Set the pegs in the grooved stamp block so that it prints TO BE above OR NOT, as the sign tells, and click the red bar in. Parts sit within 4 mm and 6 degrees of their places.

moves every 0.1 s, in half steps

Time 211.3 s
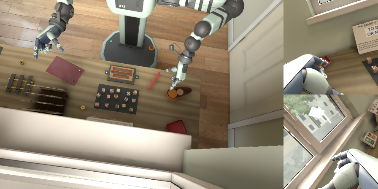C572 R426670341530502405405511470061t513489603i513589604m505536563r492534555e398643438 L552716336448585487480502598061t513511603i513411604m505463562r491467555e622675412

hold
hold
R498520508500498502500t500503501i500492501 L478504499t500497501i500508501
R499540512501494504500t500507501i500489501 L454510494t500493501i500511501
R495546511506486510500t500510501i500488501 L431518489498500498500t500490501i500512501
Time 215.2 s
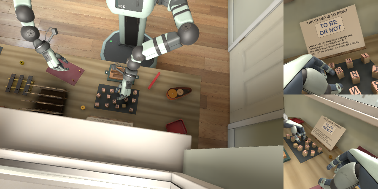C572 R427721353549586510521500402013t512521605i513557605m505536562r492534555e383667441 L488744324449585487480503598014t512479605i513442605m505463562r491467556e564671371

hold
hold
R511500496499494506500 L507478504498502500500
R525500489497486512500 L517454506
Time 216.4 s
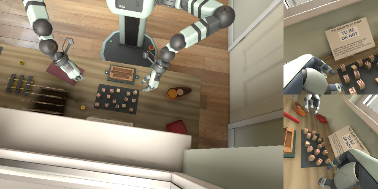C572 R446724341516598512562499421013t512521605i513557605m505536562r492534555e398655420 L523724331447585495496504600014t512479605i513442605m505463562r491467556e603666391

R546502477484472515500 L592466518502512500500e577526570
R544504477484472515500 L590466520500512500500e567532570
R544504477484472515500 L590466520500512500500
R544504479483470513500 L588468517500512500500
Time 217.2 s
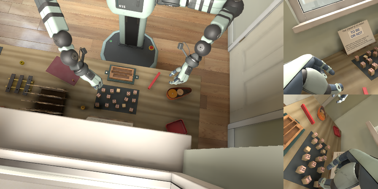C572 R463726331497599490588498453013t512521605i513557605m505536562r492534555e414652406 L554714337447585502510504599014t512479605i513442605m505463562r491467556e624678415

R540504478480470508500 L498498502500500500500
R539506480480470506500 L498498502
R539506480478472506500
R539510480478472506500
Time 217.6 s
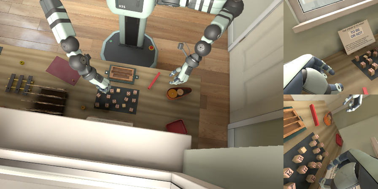C572 R473727325496596473597498476013t512521605i513557605m505536562r492534555e421653401 L554713337447585502510504599014t512479605i513442605m505463562r491467556e624678415

R537518481479470504500
R533524481479470502500
R528530484479470502500
R523536487480472500500
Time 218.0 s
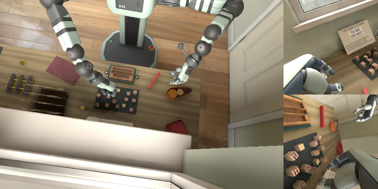C572 R481733320502591458600498499013t512521605i513557605m505536562r492534555e425658396 L554713337447585502510504599014t512479605i513442605m505463562r491467556e624678415

R518538492480472500500
R514538493480474498500e498542481
R509530496484480499500
R505522497488486497500
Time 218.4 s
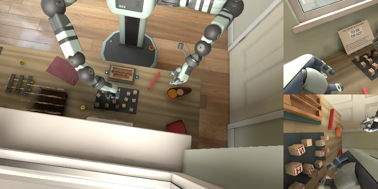C572 R484740318510585449599497515013t512521605i513557605m505536562r492534555e426665393 L554713337447585502510504599014t512479605i513442605m505463562r491467556e624678415

R504510501494492499500
hold
hold
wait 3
R493498503 L495498503
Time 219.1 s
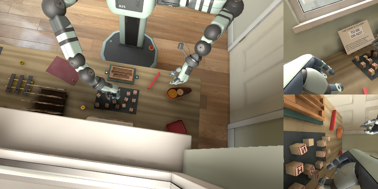C572 R484741318512584447598497518013t512521605i513557605m505536562r492534555e426667392 L554713337447585502510504599014t512479605i513442605m505463562r491467556e624678415

hold
hold
hold
R499514504
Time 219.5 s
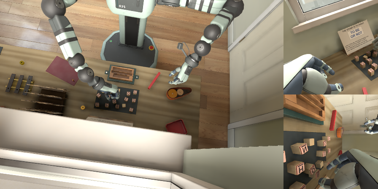C572 R484741318512584447598497518013t512521605i513557605m505536562r492534555e425667392 L553713337447585502510504599014t512479605i513442605m505463562r491467556e624678415

R499530506
R499538506 L498498502
R499536504
R499528504
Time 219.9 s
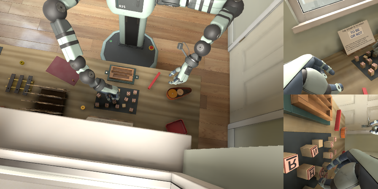C572 R484748318512584447598497518013t512521605i513557605m505536562r492534555e426670391 L553713337447585502510504599014t512479605i513442605m505463562r491467556e624677415

R497520503
hold
hold
R500498502
hold
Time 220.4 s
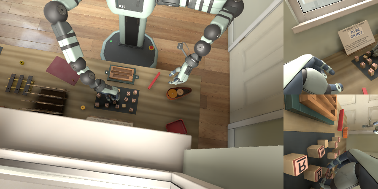C572 R484751318512584447598497518013t512521605i513557605m505536562r492534555e426672390 L553713337447585502510504599014t512479605i513442605m505463562r491467556e624677415

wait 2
Rt500504500i500496500
Rt500503500i500497500
Rt501507498i501493498m500500499r500500499
Rt500502500i500497500m500501500r500500501
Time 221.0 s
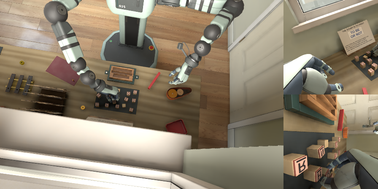C572 R484751318512584447598497518008t513525604i513554605m505536562r492534555e426672390 L553713337447585502510504599014t512479605i513442605m505463562r491467556e624677415

Rt500501500i500498500r500500501
Rt500505499i501494499m500500499r500500499
Rt501510497i502490497m500500497r500500497
Rt501510497
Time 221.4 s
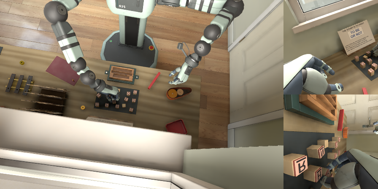C572 R484751318512584447598497518007t513525604i513552605m505537561r492534555e426672390 L553713337447585502510504599014t512479605i513442605m505463562r491467556e624677415

R500486502t501511497i501490497m500500497r500500498
R499462504m500500497r500500498
R498442520500506500500r500500498
R498438547500512500500m500500497r500500498
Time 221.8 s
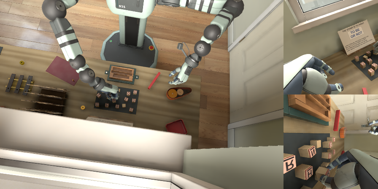C572 R484746319512584447598497517006t513526604i513552605m505537558r492534552e425667392 L553713337447585502510503599014t512479605i513442605m505463562r491467556e624677415

R497454577500516500500e462442545
R497478598500518500500m500500498r500500498
R497496608500518500500m500500498r500500498
R496502612500518500500
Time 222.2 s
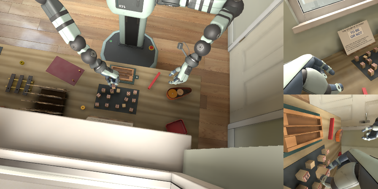C572 R483738338504584445600497504006t513526604i513552605m505537555r492534549e417655402 L553713337447585502510504599014t512479605i513442605m505463562r491467556e624678415

R497502610500516500500m500501498r500501498
R498502604500516500500
R497506589500514498500
R498510567502510498500
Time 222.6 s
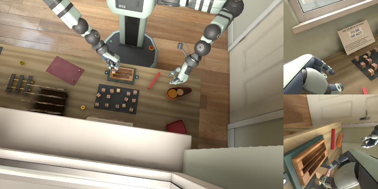C572 R483739360498583445600497492006t513526604i513552605m505538553r492535548e412650410 L553713337447585502510504599014t512479605i513442605m505463562r491467556e624677415

R499510541502506500500i502489496r500501499e494502501
R500504518
hold
hold
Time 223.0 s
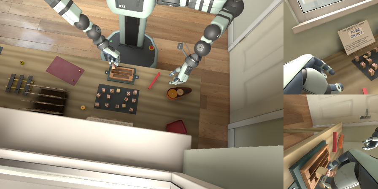C572 R483740365496584446599497489006t513526604i513552605m505538553r492536547e411650410 L553713337447585502510503599014t512479605i513442605m505463562r491467556e623677415

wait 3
R500500502
hold
R500500502
hold
hold
R502510502495502503500
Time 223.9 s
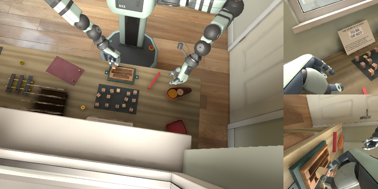C572 R483741365496584445599498489006t513526604i513552605m505538553r492536547e412650410 L553713337447585502510504599014t512479605i513442605m505463562r491467556e624677415

R503518505493504505500
R503518505
R500514502
R498512502
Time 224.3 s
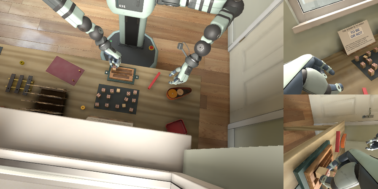C572 R483744365494582443599499487006t513526604i513552605m505538553r492536547e414652406 L553713337447585502510504599014t512479605i513442605m505463562r491467556e624677415

R497510503
R497510503
R498512502
R498510502
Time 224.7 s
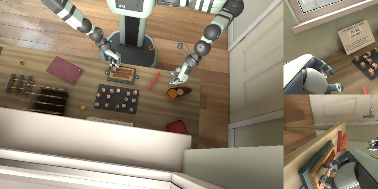C572 R483747365494582443599499487006t513526604i513552605m505538553r492536547e413654405 L553713337447585502510504599014t512479605i513442605m505463562r491467556e624677415

R498506502
hold
hold
hold
Rt501505499i501495499
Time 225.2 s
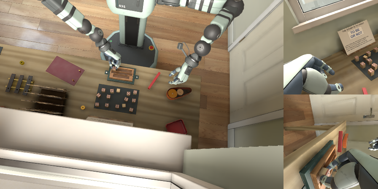C572 R483748365494582443599499487006t513526604i513552605m505538553r492536547e413655405 L553713337447585502510504599014t512479605i513442605m505463562r491467556e624677415

Rt501500500i500499500
Rt500499500i500501500
hold
Rt500499500i500501500
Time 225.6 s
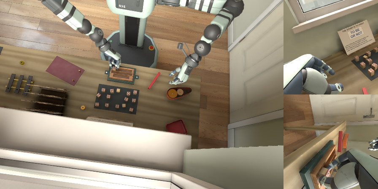C572 R483748365494582443599499487009t513524604i513553605m505538553r492536547e413655405 L553713337447585502510504599014t512479605i513442605m505463562r491467556e624677415

Ri500501500
Rt500497500i500503500
Rt500498500i500502500
Ri500502500m500499503r500499503
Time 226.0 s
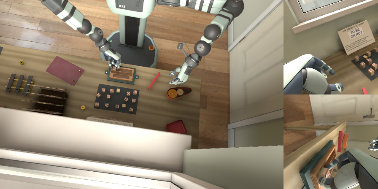C572 R483748365494582443599499487012t513522604i513556605m505538553r492536547e413655405 L553713337447585502510504599014t512479605i513442605m505463562r491467556e624677415

Rt500499500m500499506r500499504
R497488503500502500500i500501500m500498506r500500505 L485500501
R495464503502502500500m500500503r500499505 L463506500
R484444499508508500500m500500502r500499504 L438512501
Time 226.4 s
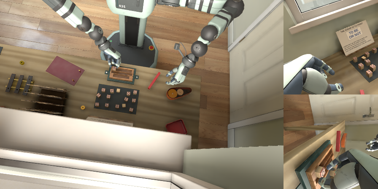C572 R482743365493583445599500486013t513522604i513557605m505536559r492534553e413652407 L548714336447585502510503599014t512479605i513442605m505463562r491467556e622676413

R463434492515520497500m500500502r500499503 L416518498
R444440486520526494500m500500503 L402520497
R430450483522528493500r500500501 L396522498e444468430
R422460481522528493500 L394522497
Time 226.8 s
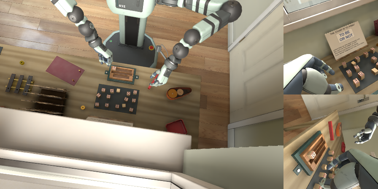C572 R472732363488590457595499470013t513522604i513557605m505536561r492534555e409642420 L531718336447585502510503599014t512479605i513442605m505463562r491467556e613668401

R420462481521528490500m500500501 L397524496
R420464483521528490500 L397522496
R422464483521528490500 L396522498
R422464483519528488500e472510537 L398522496
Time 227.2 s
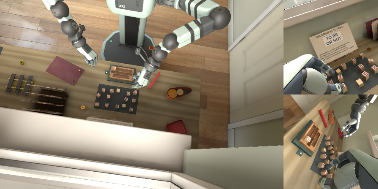C572 R453724359488596477586498449013t513522604i513557605m505536562r492534555e402642431 L505724334447585502510503599014t512479605i513442605m505463562r491467556e596663387

R420464483519530488500e473514531 L398524496
R420464483518530485500 L400526497
R422464481518528485500 L402530497
R428466484515526487500 L413542497e410526464
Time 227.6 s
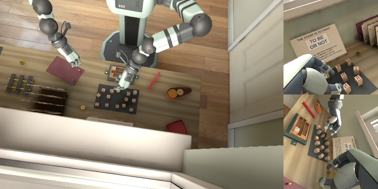C572 R436717355495600492573498431013t513522604i513557605m505536562r492534555e397645437 L484731333447585502510503599014t512479605i513442605m505463562r491467556e575662376

R437470486513522488500 L426556500e421540468
R459480491508514492500 L447558501e440544475
R484490497503506497500 L465548501
R500496500500502500500 L484530500
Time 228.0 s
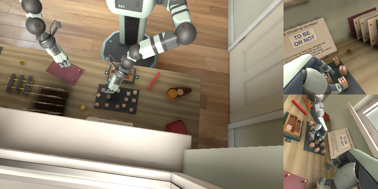C572 R428714353500600497566498425013t513522604i513557605m505536562r492534555e395646439 L473742333447585502510503599014t512479605i513442605m505463562r491467556e562670371

R503498503 L496512501
hold
hold
L502500502
hold
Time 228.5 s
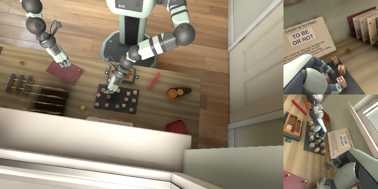C572 R428714353500600497566498425013t513522604i513557605m505536562r492534555e395646439 L472743333447585502510503599014t512479605i513442605m505463562r491467556e560671371

hold
R504498501 L506500501
R506498501
hold
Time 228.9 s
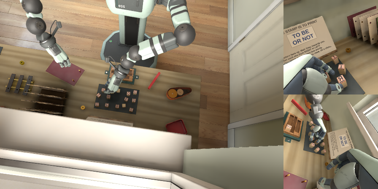C572 R429714353500600497566498425013t513522604i513557605m505536562r492534555e395646439 L473744333447585502510503599014t512479605i513442605m505463562r491467556e561672371

hold
hold
L494512499
L486524497
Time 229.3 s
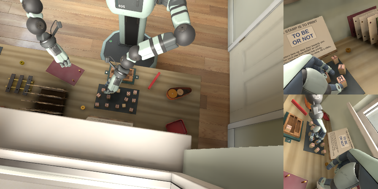C572 R429714353500600497566498425013t513522604i513557605m505536562r492534555e395646439 L472744333447585502510503599014t512479605i513442605m505463562r491467556e560672371

L486526499
L490516500502498500500
L496508501
L500502502500500500500
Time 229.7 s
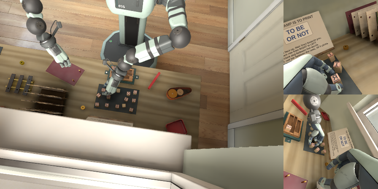C572 R429714353500600497566498425013t513522604i513557605m505536562r492534555e395646439 L470749332447585503509502600014t512479605i513442605m505463562r491467556e557675370

hold
hold
Lt500496500i500501500
Lt500494500i500504500
R502498502 Li500504500
